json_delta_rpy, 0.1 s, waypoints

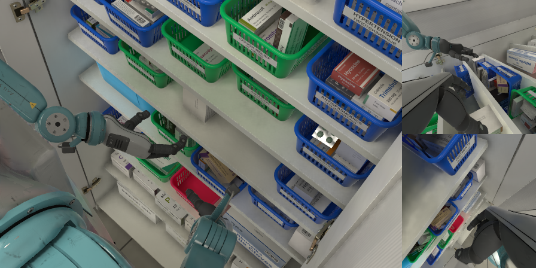R 347 -101 998, 30 83 -46, 25 -54 -80, 32, tips 15 15 124, 15 79 126, 7 44 74. L 391 48 1066, 90 0 -44, 0 100 0, 84, tips 15 3 124, 21 -96 125, 4 -97 126. Camera 19 -347 1956, 40 32 -86, 67 -74 4

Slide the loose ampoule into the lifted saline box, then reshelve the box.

{"right": {"position": {"x": 0.0, "y": 0.2, "z": -0.1}, "rotation": {"roll": 0.1, "pitch": 0.7, "yaw": 0.5}, "thumb": {"thumb_x": 0.1, "thumb_y": -0.3, "thumb_z": 0.0}, "index": {"index_x": 0.0, "index_y": 0.1, "index_z": 0.0}, "middle": {"middle_x": 0.0, "middle_y": 0.0, "middle_z": 0.1}}, "left": {"position": {"x": -5.7, "y": 0.6, "z": 0.4}, "rotation": {"roll": 0.4, "pitch": 0.3, "yaw": 0.0}, "thumb": {"thumb_x": 0.4, "thumb_y": 0.5, "thumb_z": 0.0}, "index": {"index_x": 0.1, "index_y": -0.1, "index_z": 0.0}, "middle": {"middle_x": 0.1, "middle_y": -0.2, "middle_z": 0.0}}}
